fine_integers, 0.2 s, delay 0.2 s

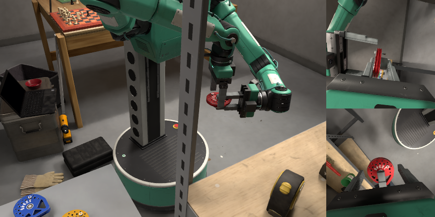R 479 -154 144, 1 0 -100, -82 58 -1, 93. L 486 -145 116, -61 -79 0, 1 0 -100, 32. Camera 980 -821 666, -62 53 -58, 65 76 0
47861,-15431,14394,-14397,27817,-126,9328,48640,-14460,11610,-6306,-18512,18453,3168

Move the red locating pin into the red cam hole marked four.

47301,-16270,16213,-14392,27823,-110,9328,48621,-14464,11649,-6286,-18487,18445,0
